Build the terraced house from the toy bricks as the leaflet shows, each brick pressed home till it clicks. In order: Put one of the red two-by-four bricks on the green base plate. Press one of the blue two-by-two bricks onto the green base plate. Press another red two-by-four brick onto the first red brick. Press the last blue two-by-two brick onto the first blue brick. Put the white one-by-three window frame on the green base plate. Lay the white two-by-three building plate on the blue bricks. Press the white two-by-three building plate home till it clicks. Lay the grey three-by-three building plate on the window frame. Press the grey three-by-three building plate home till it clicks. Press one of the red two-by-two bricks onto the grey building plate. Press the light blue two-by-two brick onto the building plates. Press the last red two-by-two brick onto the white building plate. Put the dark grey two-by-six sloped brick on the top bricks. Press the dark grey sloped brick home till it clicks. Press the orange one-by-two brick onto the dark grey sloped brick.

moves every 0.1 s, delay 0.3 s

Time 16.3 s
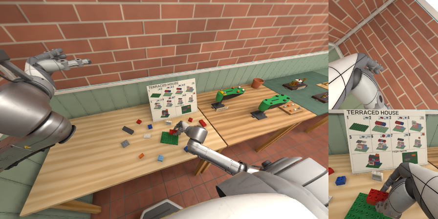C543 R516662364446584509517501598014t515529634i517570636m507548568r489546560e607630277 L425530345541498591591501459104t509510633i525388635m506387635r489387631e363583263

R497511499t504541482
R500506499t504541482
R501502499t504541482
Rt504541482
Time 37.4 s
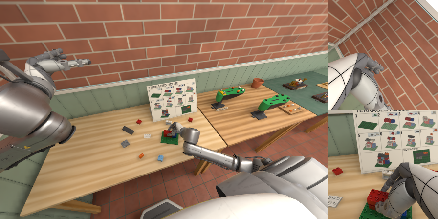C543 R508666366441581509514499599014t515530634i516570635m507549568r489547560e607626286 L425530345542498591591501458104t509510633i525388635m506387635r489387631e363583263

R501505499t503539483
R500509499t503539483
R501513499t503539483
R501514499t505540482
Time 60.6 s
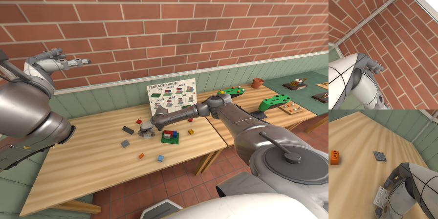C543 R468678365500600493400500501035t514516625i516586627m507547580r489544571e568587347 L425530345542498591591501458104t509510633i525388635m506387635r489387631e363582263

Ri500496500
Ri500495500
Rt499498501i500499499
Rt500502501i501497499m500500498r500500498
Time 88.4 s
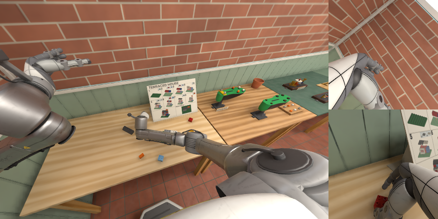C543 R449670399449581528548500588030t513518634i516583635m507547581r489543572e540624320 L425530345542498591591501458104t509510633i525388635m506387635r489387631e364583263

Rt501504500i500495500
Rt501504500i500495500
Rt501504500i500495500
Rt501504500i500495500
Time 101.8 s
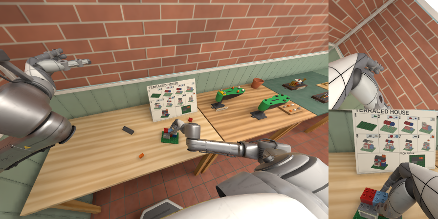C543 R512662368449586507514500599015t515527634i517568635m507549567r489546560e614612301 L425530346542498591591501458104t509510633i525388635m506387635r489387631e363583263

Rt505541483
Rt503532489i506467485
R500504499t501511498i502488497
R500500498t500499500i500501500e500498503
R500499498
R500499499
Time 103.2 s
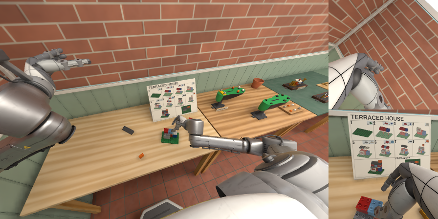C543 R517654371448585508517501599028t513519634i517579635m507547573r489544565e618608302 L425530345542498591591501458104t509510633i525388635m506387635r489387631e363583263

R544499534501511502500m500501502e509491495
R543502533501511502500e506495496
R539506530502510502500e502500497
R535510527502510502500e499504498
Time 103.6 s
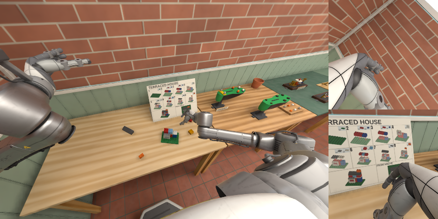C543 R535652385448584516529501596036t513515634i517586635m507547579r489543571e624599301 L425530345542498591591501458104t509510633i525388635m506387635r489387631e363583263

R529515522501508501500e495510498
R522518517501506500500e492514498
R514520510501504500500e490516498
R507520505501503500500e490516497
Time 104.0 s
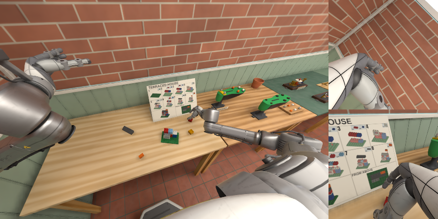C543 R552656399447582524543501590036t513515634i517586635m507547580r489543571e626598299 L425530345542498591591501458104t509510633i525388635m506387635r489387631e363583263

R502516501
R500511499501501500500
R500505498
R500501499
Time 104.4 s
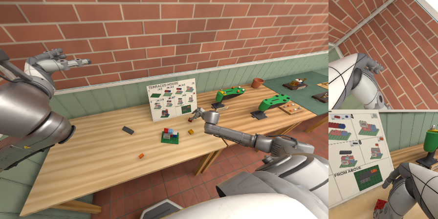C543 R557665404448581527548500588036t513515634i517586635m507547580r489543571e623604298 L425530345542498591591501458104t509510633i525388635m506387635r489387631e363583263

hold
hold
R498502498i499498500
R498506498t501504500i500495500
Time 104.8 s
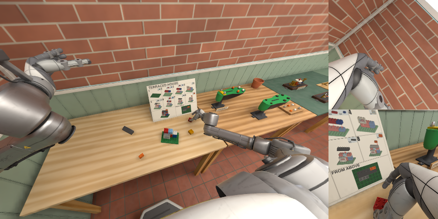C543 R557667404448581528548500588036t513515634i517586635m507547580r489543571e622606297 L425530345542498591591501458104t509510633i525388635m506387635r489387631e363583263

R498511499500501500500i500495500
R499513499i500495500
R500511499t501502500i500495500
R500507499t501502500i500495500
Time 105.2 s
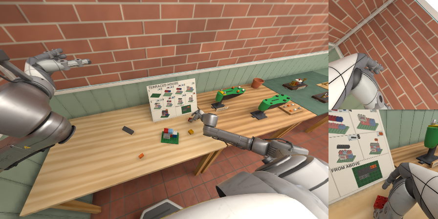C543 R557670404449581528548500588032t513517634i516583635m507547580r489543571e621608297 L425530345542498591591501458104t509510633i525388635m506387635r489387631e363583263

R500503499t501503501i500495500
Rt501503501i500495500
Rt501504500i500495500
Rt501505500i500495500
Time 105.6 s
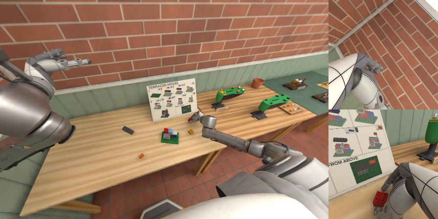C543 R557674404449581529549500587026t514520634i517577635m507547580r489543571e618611296 L425530345542498591591501458104t509510633i525388635m506387635r489387631e363583263

Rt501505500i500495500
Rt501504500i500495500
Rt501507499i501492498
Rt502523493i503477491m500500497r500501498
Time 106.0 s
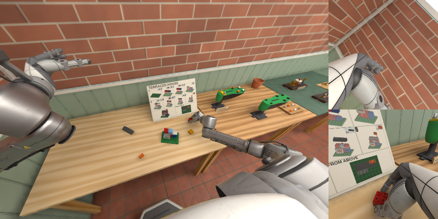C543 R557674404449581529549500587018t514525634i517571636m507547580r489543571e618612296 L425530345542498591591501458104t509510633i525388635m506387635r489387631e363583263

Rt504538485i506464482r500500497
Rt505542482i508462480m500500496r500500497
R499498498t505543482i508461480m500500497r500500497
R499491498t505542482i507461479m500500497r500500497
R500483499500499500500t505542482m500500497r500500497
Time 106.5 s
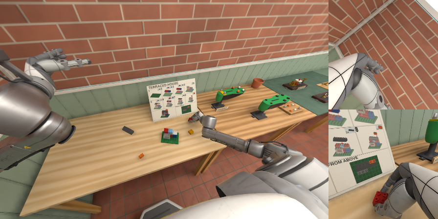C543 R557674404449581529549500587015t515527634i517568635m507548578r489544569e618612296 L425530345542498591591501458104t509510633i525388635m506387635r489387631e363583263

R499474498500498500500t505542482m500500497r500501497e512480508
R496466494500496500500t505542482m500500497r500501497e516473509
R488461487500494500500t505542482m500500497r500501497e517471507
R479460478500491500500t505542482m500500497
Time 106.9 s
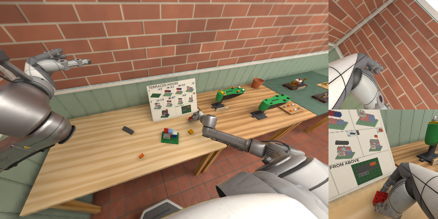C543 R557671404449581528548500588014t515528634i517568635m507548574r489544565e620610296 L425530345542498591591501458104t509510633i525388635m506387635r489387631e363583263

R470468469499489500500t505542482m500500497r500501498
R465479462499488500500t505542482m500501498
R462489459500488501500t505542482r500502499
R461496459500488501500t505542482e498504499
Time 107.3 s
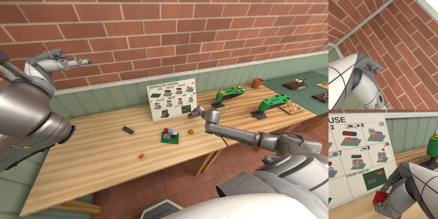C543 R552655398446581524541500591014t515528634i517568635m507548570r489545562e627598298 L425530345542498591591501458104t509510633i525388635m506387635r489387631e363583263

R463500462499489501500t505542482e496506501
R467503465499491500500t505542482e494510500
R471506470499493500500t505542482e492514499
R477509476500495501500t505542482e491515498
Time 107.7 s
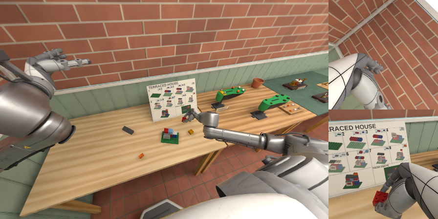C543 R536650381443581514524500597015t515528634i517568635m507549568r489547560e629596297 L425530345542498591591501458104t509510633i525388635m506387635r489387631e363583263

R485513484500496501500t505542482e492515496
R493517491t505542482e493513496
R498514496t505542482
R500510499t505542482
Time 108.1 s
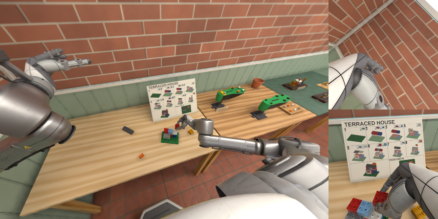C543 R523653368442581508514501599015t515528634i517568635m507549568r489547560e626602296 L425530345542498591591501458104t509510633i525388635m506387635r489387631e363583263

R500505499t505542482
Rt505542482
Rt505542482
Rt504542482
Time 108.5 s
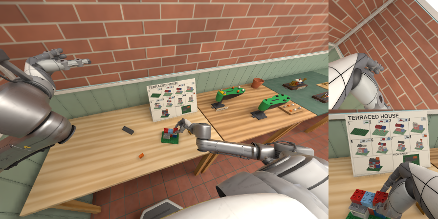C543 R521659366441581506512501599015t515528634i517568635m507549568r489547560e624606294 L425530345542498591591501458104t509510633i525388635m506387635r489387631e363583263

Rt504542482
R499500499t504542482
R497501499500501499500t504542482
R498501499t504542482
R499501499t504542482
R500502499t504542482
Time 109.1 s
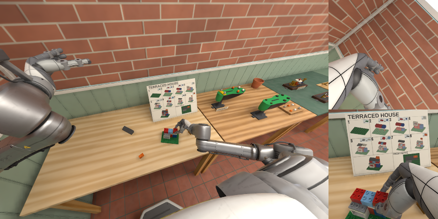C543 R521660366441581506512501599015t515528634i517568635m507549568r489547560e623607293 L425530345542498591591501458104t509510633i525388635m506387635r489387631e363583263

R500503498t504542482
R500503498t504542482
R500504499t504542482
R500507499t504542482
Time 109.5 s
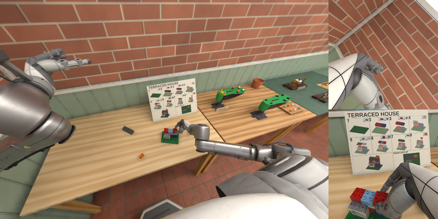C543 R521661366442581507513501599015t515528634i517568635m507549568r489547560e623608294 L425530345542498591591501458104t509510633i525388635m506387635r489387631e363583263

R500510499t504542482
Rt504542482
R500507499t505541482
Rt505541482
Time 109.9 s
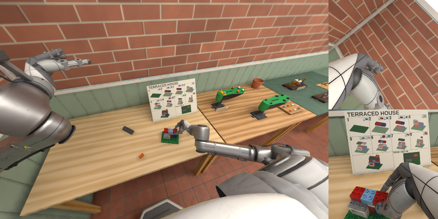C543 R521662367442581507513501599014t515528634i517568635m507549568r489547560e622609293 L425530346542498591591501458104t509510633i525388635m506387635r489387631e363583264

Rt505541482
R500506499t503532488i505469486
R500503499t501511498i502489497
R500499499t500499500i499500500
Ri499500500
R499498499i500501500
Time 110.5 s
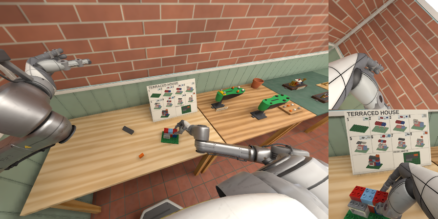C543 R520662367442581507513501599015t515528634i518569635m507549568r489547560e622609293 L425530346542498591591501458104t509510633i525388635m506387635r489387631e363583264

R500492498500500500500t500501500
R498485499t500498500i500502500
R489481501500497499500t499495500i500506500m500499503r500499503
R476480502500494497500t499493500i500510500m500499506r500497507e490490530
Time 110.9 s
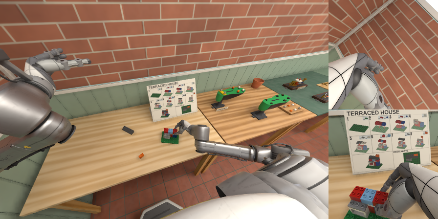C543 R520661366442581506513502599018t514525634i517571636m507549568r489547560e622609293 L425530345542498591591501458104t509510633i525388635m506387635r489387631e363583263

R461484504500490495500t499492500i500512500m500500506r500497507e478493541
R448489506500486493500t498491500i499511500m500500507r500498506e466496548
R441493507500482491500t498490500i499511500m499500506r500499504
R438494506501479490500t498490500i499511500m499499505r500500503
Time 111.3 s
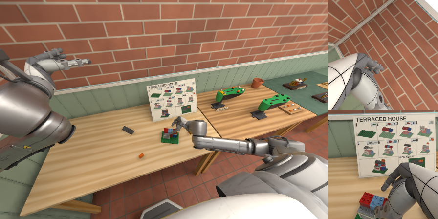C543 R513654367444583503507501600027t514520634i517579636m507548572r489545565e621606300 L425530345541498591591501459104t509510633i525388635m506387635r489387631e363583263

R439495505502477490500t498490500i500511500
R439496505503476490500t498490500i500511500e445483547
R440497506505476490500t498490500i500510500e443481543
R440498506506476490500t498490499i500510499e439481537
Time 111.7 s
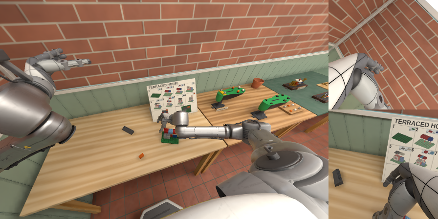C544 R488652369457590489479501598047t512508634i516594636m506547580r489543570e603604321 L425530345541498591591501459104t509510633i525388635m506387635r489387631e363583263

R440500505506477491500t499492499i501508499e437481530
R440501505506478492500i500504499e434481524
R442505504507479493500e435485516
R446509503507481495500e439488509
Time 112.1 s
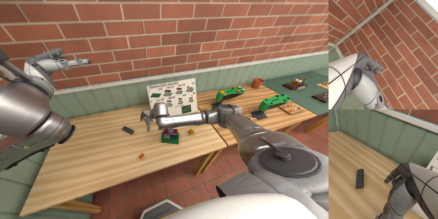C544 R462652372477596484445501584067t509495634i516608635m506547580r489544571e579596339 L425530345541498591591501459104t509510633i525388635m506387635r489387631e364583263

R456514503506485497500
R466518502505489498500
R477522501504492499500
R487522500503495499500
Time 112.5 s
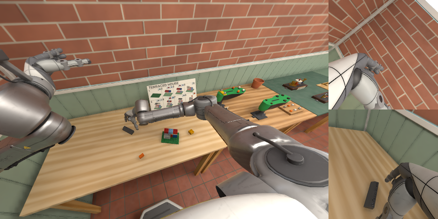C544 R438656374492599488422501563071t509491633i516611634m506547580r489544571e551589347 L425530345541498591591501459104t509510633i525388635m506387635r489387631e364582263

R495518500502497500500
R499514499
R501507499
R502502499500500500500
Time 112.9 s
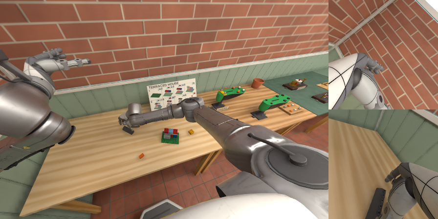C544 R429665375496600492416501554071t509491633i516611634m506547580r489544571e537590345 L425530345541498591591501459104t509510633i525388635m506387635r489387631e364582263

hold
R501499499
hold
hold
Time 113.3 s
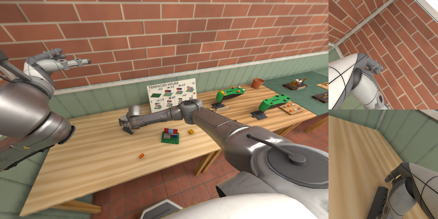C544 R429668375496600492415501553071t509491633i516611634m506547580r489544571e535592344 L425530345542498591591501458104t509510633i525388635m506387635r489387631e364582263

R502499499
hold
R502499499
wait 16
R501503500
R500507500
R500511499
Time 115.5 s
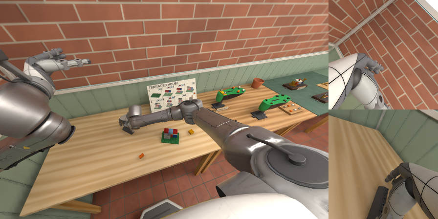C544 R429668375496600492415501553071t509491633i516611634m506547580r489544571e535592344 L425530345542498591591501458104t509510633i525388635m506387635r489387631e364583263

R501513499
R501511499
R501507499
R502503499
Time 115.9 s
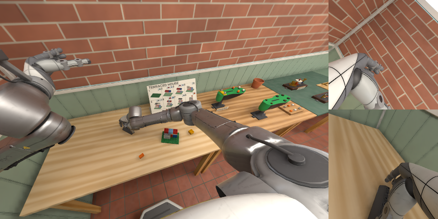C544 R429671375496600492415501553071t509491633i516611634m506547580r489544571e534594343 L425530345542498591591501458104t509510633i525388635m506387635r489387631e364583263

hold
hold
R501499499
hold
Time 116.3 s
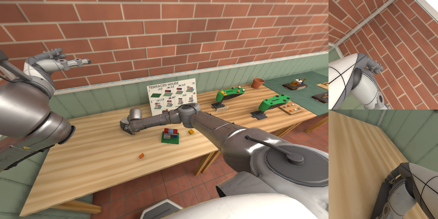C544 R429675375496600492415501553071t509491633i516611634m506547580r489544571e533596341 L425530345542498591591501458104t509510633i525388635m506387635r489387631e364583263

Rt500502501i500498501
Rt501506501i500492501
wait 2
Rt500510502i501491502m500500499
Rt500528502i501473502m501500497r500500497
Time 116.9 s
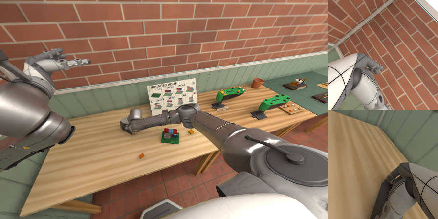C544 R429675375496600492415501553065t509495634i516605636m506547580r489544571e533596341 L425530345542498591591501458104t509510633i525388635m506387635r489387631e364583263

Rt502545499i503456498m501500496
Rt502547498i503454497r500500497
Rt502547497i502453496m500500497r500500497
Rt502547497m500500497r500500497
